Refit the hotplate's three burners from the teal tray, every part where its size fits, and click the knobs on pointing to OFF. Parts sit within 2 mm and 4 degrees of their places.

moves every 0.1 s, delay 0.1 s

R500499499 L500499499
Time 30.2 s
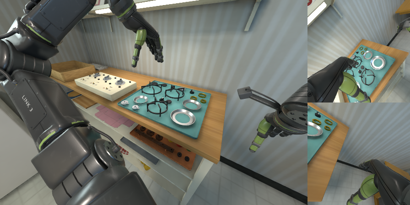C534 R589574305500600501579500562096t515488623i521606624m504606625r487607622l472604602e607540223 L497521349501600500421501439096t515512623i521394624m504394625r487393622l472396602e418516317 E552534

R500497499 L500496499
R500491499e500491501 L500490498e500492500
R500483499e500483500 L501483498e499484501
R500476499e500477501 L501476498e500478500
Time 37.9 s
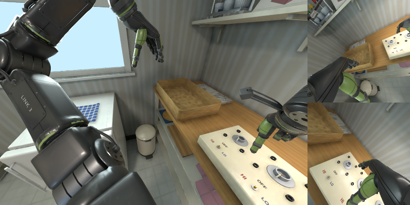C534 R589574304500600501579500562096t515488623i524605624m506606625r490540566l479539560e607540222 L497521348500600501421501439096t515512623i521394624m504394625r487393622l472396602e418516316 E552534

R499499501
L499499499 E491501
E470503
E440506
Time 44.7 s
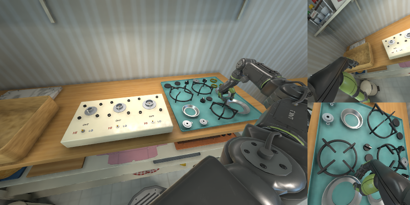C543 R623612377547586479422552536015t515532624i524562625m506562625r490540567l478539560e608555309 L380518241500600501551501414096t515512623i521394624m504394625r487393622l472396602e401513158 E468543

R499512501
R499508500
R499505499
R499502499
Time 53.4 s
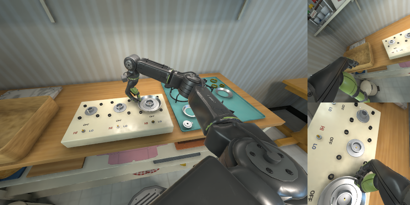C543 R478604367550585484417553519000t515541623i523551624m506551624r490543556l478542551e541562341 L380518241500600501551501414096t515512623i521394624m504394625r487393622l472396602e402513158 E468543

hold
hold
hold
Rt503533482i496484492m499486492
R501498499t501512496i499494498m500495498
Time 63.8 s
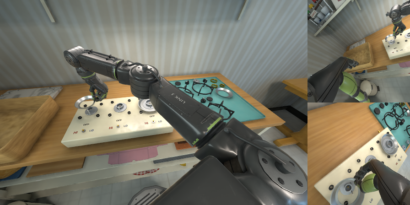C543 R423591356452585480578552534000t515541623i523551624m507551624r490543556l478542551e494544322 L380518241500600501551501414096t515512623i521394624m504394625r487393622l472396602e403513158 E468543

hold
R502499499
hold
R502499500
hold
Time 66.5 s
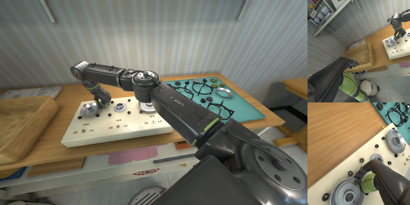C543 R424604355454587481580550535000t515540624i522551624m508552624r490543556l478542551e496550324 L380518241500600501551501414096t515512623i521394624m504394625r487393622l472396602e402513158 E468543

Rt500493500i500508500m500508500r500499502l500499501
R502496499t500493500i501509500m499509500r500497503l501498505
R502490499t500495501m499506501r500498506l500498503
R502483500i501503501r500499504l501498505
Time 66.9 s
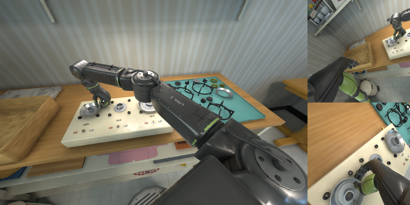C543 R424603355454587481580550535011t515533624i523559625m507559624r490542557l478541552e496550324 L380518241500600501551501414096t515512623i521394624m504394625r487393622l472396602e403513158 E468543

R501475500l500500503
R501470499r500500502
R502474499t500501500r500500502l500500502
R502484499r500500502
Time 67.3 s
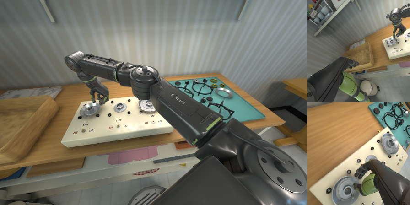C543 R424593355454587481580550535016t515531625i524562626m507562625r490541562l478540557e495545323 L380518241500600501551501414096t515512623i521394624m504394625r487393622l472396602e403513158 E468543

R501493500r500500502
R501497500r500500502l501500501
Rr500500502
Rr500500502
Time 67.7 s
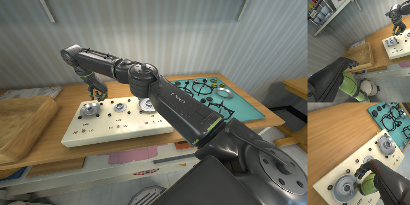C543 R424589355454587481580550535015t515532625i524562626m507562625r490540565l478539559e494543321 L380518241500600501551501414096t515512623i521394624m504394625r487393622l472396602e403513158 E468543

hold
hold
B499497504
B496488515
B492476530
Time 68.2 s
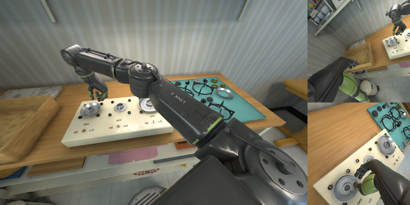C543 R424589355454587481580549535015t515532625i524562626m507562625r490540566l479540559e495543322 L380518241500600501551500414096t515512623i521394624m504394625r487393622l472396602e403513159 E468543

B488464545
B486455556
B484448564
B484445568
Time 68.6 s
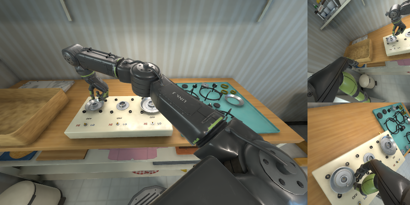C543 R425589356454587481579550535015t515532625i524562626m507562625r490540566l479540559e495543323 L382518241500600501551501414096t515512623i521394624m504394625r487393622l472396602e399512161 E468543

B484446568
B485449564
B487456556
B490465545
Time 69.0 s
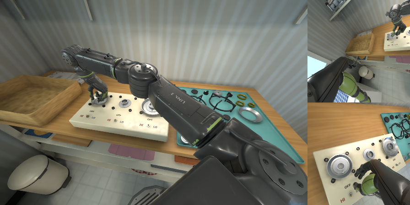C543 R424589355454587481579550535015t515532625i524562626m507562625r490540566l479540559e492543321 L380518241500600501551501414096t515512623i521394624m504394625r487393622l472396602e398513160 E468543

B493477531
B496489515
hold
hold
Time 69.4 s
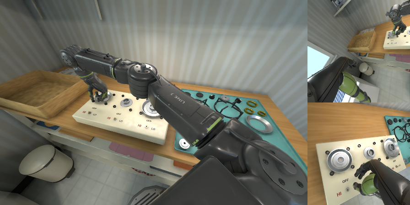C543 R423589355454587481579550535015t515532625i524562626m507562625r490540566l479540559e492543321 L380518241499600501551501414096t515512623i521394624m504394625r487393622l472396602e401513158 E468543

hold
hold
hold
hold
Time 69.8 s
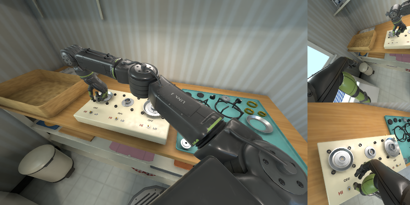C543 R424589355454587481580549535015t515532625i524562626m507562625r490540566l479540559e494543322 L380518241500600501551501414096t515512623i521394624m504394625r487393622l472396602e403513159 E468543

hold
hold
R510498499500498500500t500499500i500501500m500501500
R522496500500496500500
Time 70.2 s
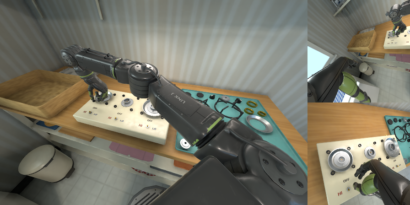C543 R424589355454587481579550535015t515532625i524562626m507562625r490540566l479540559e494543322 L380518241500600501551501414096t515512623i521394624m504394625r487393622l472396602e403513158 E468543

R537495501500494500500
R548494500499492500500
R557494499499490501500 L503498500
R562495498499488501500e566499523
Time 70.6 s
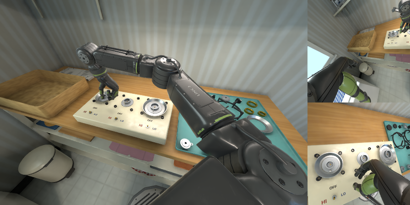C543 R441587355456587476575550543017t515531625i524563626m507563625r490540566l479540559e512542333 L381518241500600501551501414096t515512623i521394624m504394625r487393622l472396602e403513158 E468543

R564496498499487500500e565497515
R565496499499487499500
R566497499499488499500
R566497499499487500500
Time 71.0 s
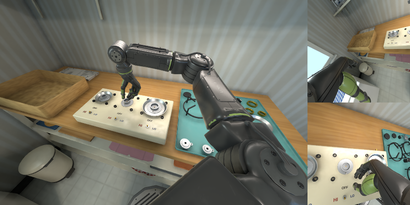C543 R469585354461587469566550556017t515531625i524563626m507563625r490540566l479540559e542542340 L380518241500600501551501414096t515512623i521394624m504394625r487393622l472396602e402513158 E468543

R566498499499487500500
R566498500499487500500
R565498499499488500500
R564499499499488499500
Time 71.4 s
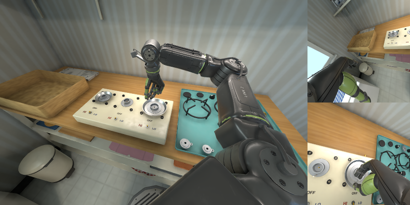C543 R497585354467586462554551568017t515531625i524563626m507563625r490540566l479540559e569545337 L380518241500600501551501414096t515512623i521394624m504394625r487393622l472396602e402513158 E468543

R565499499499488499500e554505472
R564499499499488500500e551506468
R564499499499487500500e546509466
R564499499499487500500e541509464
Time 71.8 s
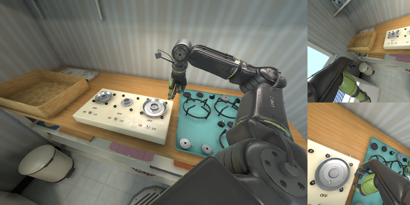C543 R526585353475586456541551576017t515531625i524563626m507563625r490540566l479540559e593548325 L380518241500600501551501414096t515512623i521394624m504394625r487393622l472396602e402513159 E468543

R564500499500488500500
R563500499500488499500
R564501499499487499500
R564501500499487500500
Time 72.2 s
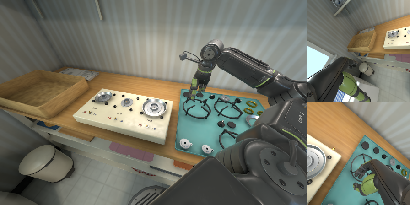C543 R555585352484586451526551582017t515531625i524563626m507563625r490540566l479540559e609552308 L380518241500600501551501414096t515512623i521394624m504394625r487393622l472396602e401513159 E468543

R563502500500487500500e518508466
R562503499500487499500e513510470
R562504499500487499500
R563504500500487500500
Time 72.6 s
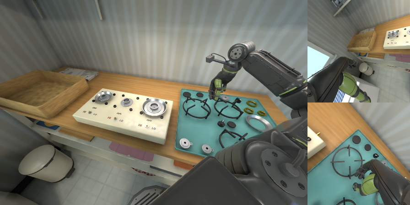C543 R583586352493586449510551585017t515531625i524563626m507563625r490540566l479540559e617556293 L380517241500600501551501414096t515512623i521394624m504394625r487393622l472396602e401513159 E468543

R562506499500487500500
R563508499500487499500
R562510499500488499500e502504493
R560513500500488499500
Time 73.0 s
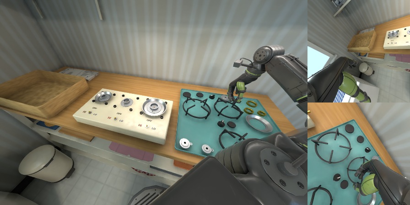C543 R612590351503586448494552585017t515531625i524563626m507563625r490540566l479540559e620557285 L380518241500600501551501414096t515512623i521394624m504394625r487393622l472396602e401513159 E468543

R559518500500487500500
R556523499500488499500
R546528500500489499500
R532531500500491499500
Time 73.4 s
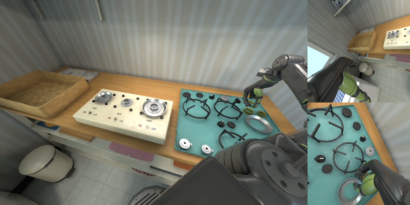C543 R638599350511585449480552583017t515531625i524563626m507563625r490540566l479540559e620558284 L380518241500600501551501414096t515512623i521394624m504394625r487393622l472396602e401513159 E468543

R517527501500494499500
R505518501
R499509501
hold
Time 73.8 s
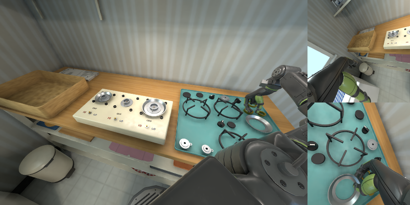C543 R645610350515585450474553581017t515531625i524563626m507563625r490540566l479540559e619558287 L380518241500600501551501414096t515512623i521394624m504394625r487393622l472396602e401513158 E468543

hold
hold
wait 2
R497499501
R496499501
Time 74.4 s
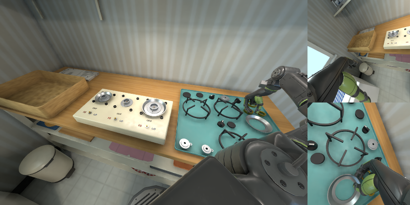C543 R645610350515585450474552581017t515531625i524563626m507563625r490540566l479540559e619558286 L380518241500600501551501414096t515512623i521394624m504394625r487393622l472396602e401513159 E468543

R496499501
hold
hold
hold
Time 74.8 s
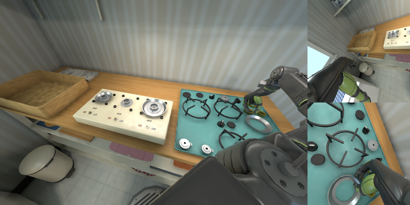C543 R644610350515585450474552581017t515531625i524563626m507563625r490540566l479540559e620558286 L380518241500600501551501414096t515512623i521394624m504394625r487393622l472396602e401513159 E468543

R499504501501499500500t500501500i500499500m500498500
R499510502
R498513501501500500500
R498514501501500500500
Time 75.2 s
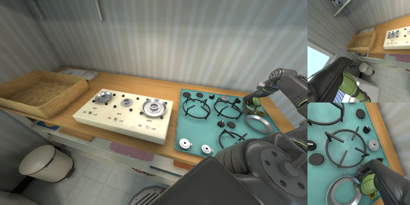C543 R644614351516586451474551582015t515532625i524562626m507561625r490540566l479540559e620558286 L380518241500600501551501414096t515512623i521394624m504394625r487393622l472396602e401513159 E468543

R499512501
R499508501
R499505500
R498502500
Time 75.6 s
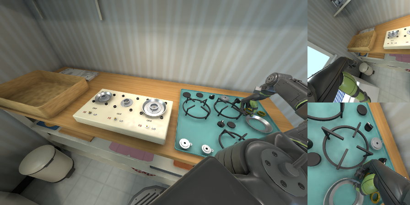C543 R644619351516586452474551582014t515532625i524562626m507561625r490540566l479540559e619559286 L380518241500600501551501414096t515512623i521394624m504394625r487393622l472396602e401513159 E468543

hold
R499501499i500501500
Rm500501500
hold
Ri500502501
Rm500502501
Rt500506500i500497501m500497501
R500501500i500496501
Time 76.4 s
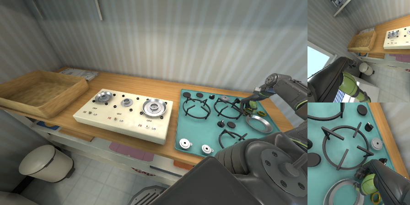C543 R644619351515586452474550582013t515532625i523560625m506561625r490540566l479540559e620559286 L380518241500600501551501414096t515512623i521394624m504394625r487393622l472396602e401513159 E468543

R500502500t500506500i500495500m500495500
R500503499t500504500i500494500m500495500
R500503499t500501500i500495500m500495500
Rt500500499m500495500
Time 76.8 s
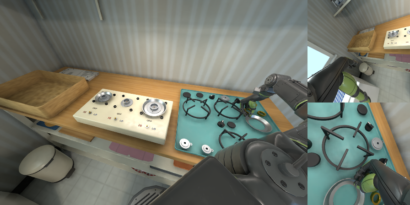C543 R644620352515586452474550582002t515537625i523554625m506555625r490540566l479540559e620559287 L380518241500600501551501414096t515512623i521394624m504394625r487393622l472396602e401513159 E468543

Rt501512496i500497498m500497498r500500499
Rt504531486i498490494m499490493r500500497l500500498
Rt507544475i495483490m498484489
Rt507545472i494480489m498482488r500500497l501500497
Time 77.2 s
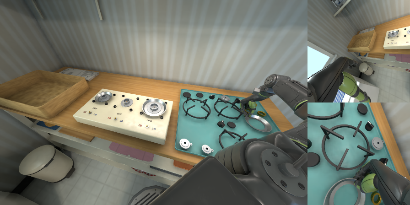C543 R644620351515586452474551582000t515539624i524550625m506551624r490540565l479540559e620559286 L380518241500600501551501414096t515512623i521394624m504394625r487393622l472396602e401513159 E468543

Rr500500497
Rl501501498
Ri494479488r500500497l500500498
R499499500l500500498
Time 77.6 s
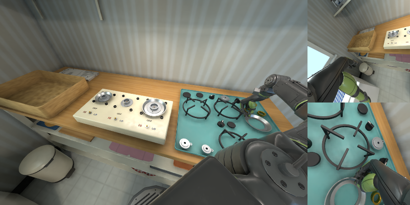C543 R644620351516586452474551582000t514541624i524551625m506552624r490540562l479540556e620559287 L380518241500600501551501414096t515512623i521394624m504394625r487393622l472396602e401513159 E468543

R499491500t508542473i494478488r500500497l500500498
R499480500
R494463501500501500500r500501498l500501498e501500500
R486449503500503500500
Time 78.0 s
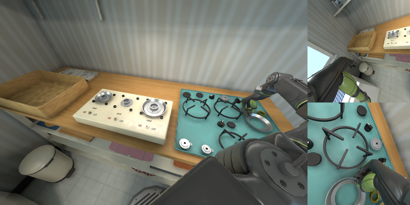C543 R644616351515586452474551582000t515541624i523551625m506552624r490540559l479540553e620559286 L380518241500600501551501414096t515512623i521394624m504394625r487393622l472396602e401513158 E468543

R471449505500506500500
R456455507499507499500r499501499l500501499
R446466509499508499500
R440474510499508500500
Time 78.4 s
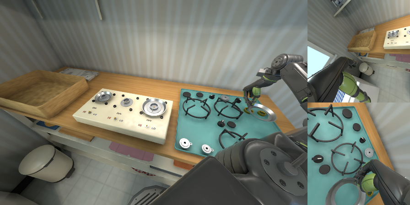C543 R633595353512587451480550584000t515541624i523551625m506552624r490541557l478541552e620557286 L380517241500600501551501414096t515512623i521394624m504394625r487393622l472396602e401513159 E468543

R438481510499509500500i494478487r500501499
R437485510499509500500
R436489510499509500500
R436491510500509501500
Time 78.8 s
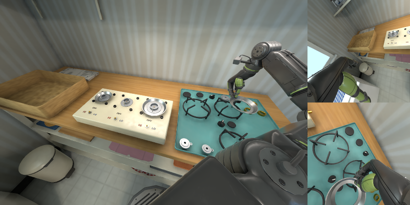C543 R606586357506586450491551586000t515541624i523551625m506552624r490542556l478542551e618555291 L380517241500600501551501414096t515512623i521394624m504394625r487393622l472396602e401513159 E468543

R436493510500509501500
R436495510499509500500
R436496510499509500500
R436497510500509500500
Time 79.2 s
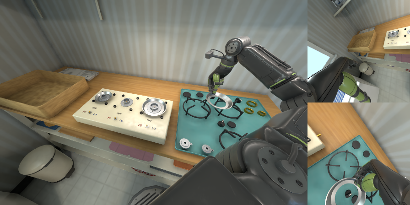C543 R578584362499586449502551586000t515541624i523551625m506552624r490542556l478542551e613553302 L380517241500600501551501414096t515512623i521394624m504394625r487393622l472396602e401513159 E468543

R436498510500509500500e474493532
R436499509500509500500e471490531
R436499509500509500500
R437499509500509501500
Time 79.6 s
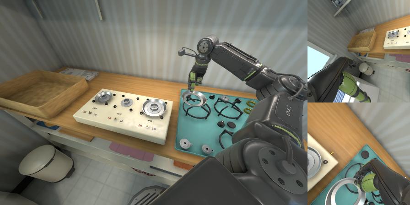C543 R550584366493586449513551585000t515541624i523551625m506552624r490542556l478542551e602551317 L380518241500600501551501414096t515512623i521394624m504394625r487393622l472396602e401513158 E468543

R437500509500509501500
R437500510500509500500
R436500510500509500500
R438500509500509500500
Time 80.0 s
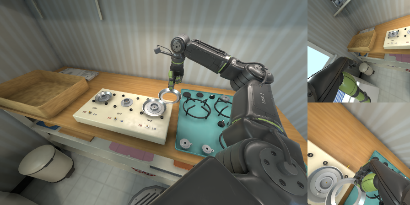C543 R522583370486585450524552582000t515541624i523551625m506552624r490542556l478542551e583547331 L380518241500600501551501414096t515512623i521394624m504394625r487393622l472396602e402513158 E468543

R438501508501509500500e447493518
R438501508501509501500e445494514
R438501509501509501500e441495510
R440503509500508500500e438498505
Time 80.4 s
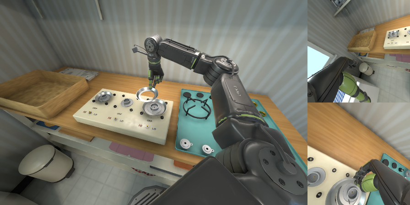C543 R494584375479585452535552578000t514541624i523551625m506552624r490542556l478542551e560545339 L380518241500600501551501414096t515512623i521394624m504394625r487393622l472396602e402513158 E468543

R448505507500507500500e445499500
R458507505501506501500e454500498
R476508503501504501500
R492509501
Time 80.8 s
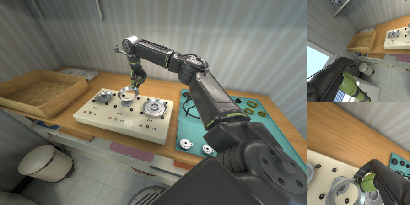C543 R470587378474585455544552573000t514541624i523551625m506552624r490542556l478542551e536544340 L380518241500600500551500414096t515512623i521394624m504394625r487393622l472396602e402513158 E468543

R500506500
hold
hold
hold
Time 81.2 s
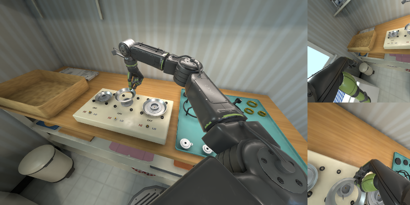C543 R467590379473585455544552573000t514541624i523551625m506552624r490542556l478542551e533546340 L380518241500600501551501414096t515512623i521394624m504394625r487393622l472396602e402513158 E468543

hold
hold
R503499500i494477487r500501499
R504499499
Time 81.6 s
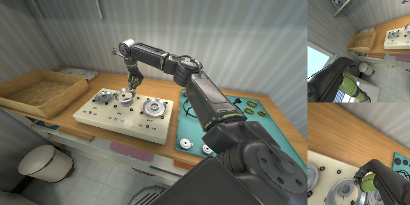C543 R467590379473585456544552573000t514541624i523551625m506552624r490542556l478542551e534546340 L380518241500600501551501414096t515512623i521394624m504394625r487393622l472396602e402513158 E468543

R504499499
hold
hold
hold
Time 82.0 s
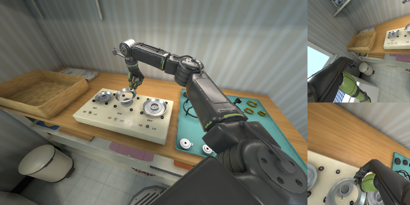C543 R468590379473585456544552573000t514541624i523551625m506552624r490543556l478542551e535546340 L380518241500600501551501414096t515512623i521394624m504394625r487393622l472396602e402513158 E468543

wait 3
R499505500500500502500
R497512501501500503500
R499516501
R501516500
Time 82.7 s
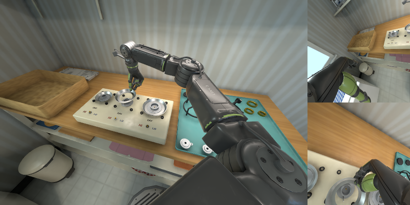C543 R467592379471585456543552573000t514541624i523551625m506552624r490543556l478542551e535547340 L380518241500600501551501414096t515512623i521394624m504394625r487393622l472396602e402513158 E468543

R501514499
R501512499
R502510500
R502507500
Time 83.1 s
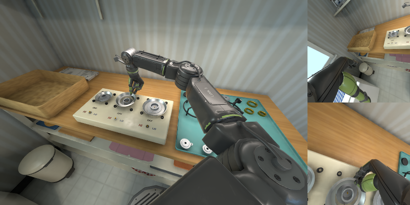C543 R467599379471585456543552574000t514541624i523551625m506552624r490543556l478542551e536551341 L380518241500600501551501414096t515512623i521394624m504394625r487393622l472396602e402513158 E468543

R502506500
R502506500
R501504500
R501502500
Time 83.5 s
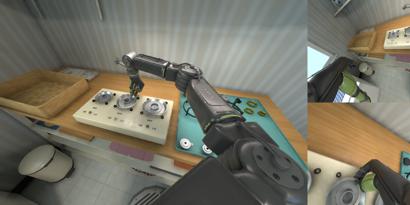C543 R467603379471585456543552573000t514541624i523551625m506552624r490543556l478542551e536553341 L380518241500600501551501414096t515512623i521394624m504394625r487393622l472396602e402513158 E468543

R501501500
R501501499i494476486
hold
hold
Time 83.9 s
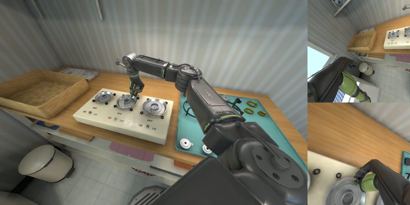C543 R467604379471585456543552573000t514541624i523551625m506552624r490543556l478542551e536553341 L380518241500600501551501414096t515512623i521394624m504394625r487393622l472396602e402513158 E468543

R501499499t505533482i495481490m499486492
R501497499t502512496i498493498m500495498
R501496500t500499500i500501500m500501500
R501496500t500497500i500503500m500503500
R501496499t500496499i500505499m500505499
